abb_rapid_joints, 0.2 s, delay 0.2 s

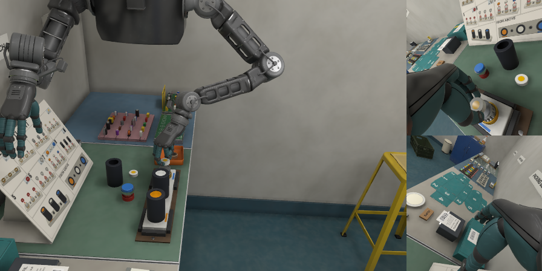R joints 45 12 -24 85 14 -88 22, 679 -162 1163, 0 0 -100, 100 0 0, 96, tips 15 -12 123, 21 106 124, 4 106 125, -13 107 122. L joints 9 53 -56 123 16 -49 33, 356 129 921, 0 0 -100, -82 58 0, 26, tips 15 -23 125, 24 -64 126, 6 -65 125, -11 -43 55. Torso joints 529. Base. Camera 1442 264 1626, -88 0 -48, -3 100 5
T_ROB_R: MoveAbsJ [45.2,11.9,-24.1,84.8,14.2,-87.6,22.3], vmax, fine, tool0;
T_ROB_R: g_MoveTo 96.0;
T_ROB_R: Set_thumb [14.9,-12.0,123.1];
T_ROB_R: Set_index [21.1,105.6,124.2];
T_ROB_R: Set_middle [3.9,106.3,125.3];
T_ROB_R: Set_ring [-12.6,106.7,121.6];
T_ROB_L: MoveAbsJ [9.5,52.8,-56.4,123.2,15.9,-49.1,33.4], vmax, fine, tool0;
T_ROB_L: g_MoveTo 26.2;
T_ROB_L: Set_thumb [14.6,-23.1,124.7];
T_ROB_L: Set_index [24.1,-63.6,125.7];
T_ROB_L: Set_middle [6.1,-65.0,125.0];
T_ROB_L: Set_ring [-10.7,-42.8,55.4];
Set_torso [528.9];
Set_base [0.0,0.0,0.0];

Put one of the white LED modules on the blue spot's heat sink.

T_ROB_L: MoveAbsJ [9.2,52.0,-56.6,121.6,15.3,-48.1,33.2], vmax, fine, tool0;
T_ROB_L: g_MoveTo 11.2;
T_ROB_L: Set_thumb [16.0,-34.2,122.6];
T_ROB_L: Set_index [23.1,-57.7,124.5];
T_ROB_L: Set_middle [6.5,-61.4,123.4];
T_ROB_L: Set_ring [-10.3,-42.4,55.8];
